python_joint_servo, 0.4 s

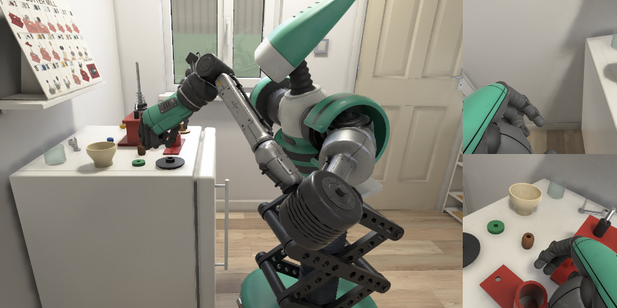R joints 2 68 42 130 92 -79 33, 448 -289 927, -3 42 -91, 100 8 1, 62, tips 15 8 124, 24 85 126, 6 85 125, -10 40 66, -21 39 60. L joints 91 51 -44 125 67 -91 79, 519 98 991, 7 -42 -91, -99 -13 -1, 18, tips 15 -23 124, 15 -70 126, 7 -43 74, -10 -40 66, -22 -39 60. Torso joints 116. Base. Camera 539 794 1219, -25 -90 -35, -96 27 2
right.servo_j([0.036, 1.179, 0.739, 2.271, 1.609, -1.376, 0.575])
right.gripper.move(0.062)
right.move_thumb(0.015, 0.008, 0.124)
right.move_index(0.024, 0.085, 0.126)
right.move_middle(0.006, 0.085, 0.125)
right.move_ring(-0.010, 0.040, 0.066)
right.move_little(-0.021, 0.039, 0.060)
left.servo_j([1.595, 0.882, -0.775, 2.187, 1.177, -1.596, 1.380])
left.gripper.move(0.018)
left.move_thumb(0.015, -0.023, 0.124)
left.move_index(0.015, -0.070, 0.126)
left.move_middle(0.007, -0.043, 0.074)
left.move_ring(-0.010, -0.040, 0.066)
left.move_little(-0.022, -0.039, 0.060)
torso.move(0.116)
base.move(0.000, 0.000, 0.000)

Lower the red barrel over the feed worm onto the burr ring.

right.servo_j([-0.022, 1.160, 0.741, 2.284, 1.587, -1.335, 0.548])
right.gripper.move(0.056)
right.move_thumb(0.015, 0.011, 0.124)
right.move_index(0.024, 0.083, 0.126)
right.move_middle(0.006, 0.083, 0.125)
left.servo_j([1.603, 0.879, -0.772, 2.185, 1.180, -1.602, 1.380])
left.gripper.move(0.019)
left.move_index(0.015, -0.069, 0.126)
left.move_middle(0.006, -0.043, 0.074)
left.move_ring(-0.010, -0.041, 0.065)
left.move_little(-0.021, -0.039, 0.059)
torso.move(0.114)
